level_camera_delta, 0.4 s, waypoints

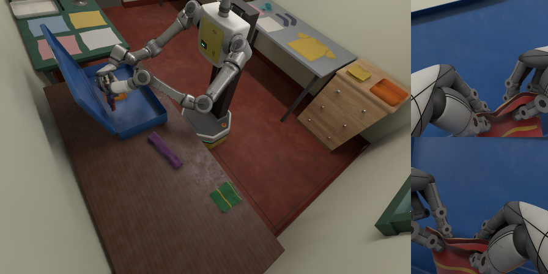R -459 833 797, 8 80 -60, -76 -33 -55, 0, tips 17 43 133, 25 59 135, 6 59 134, -11 47 60. L -416 815 749, -52 85 10, 75 39 54, 0, tips 16 -39 136, 26 -53 135, 7 -54 136, -11 -47 60. Base. Camera 1776, 12 84 53, 99 -14 0

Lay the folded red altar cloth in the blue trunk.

R486535490502500498499t500509497i499495498m500497499r500500500 L486534489502500497500t502481494i497509497m499508496r500500500 B500500500
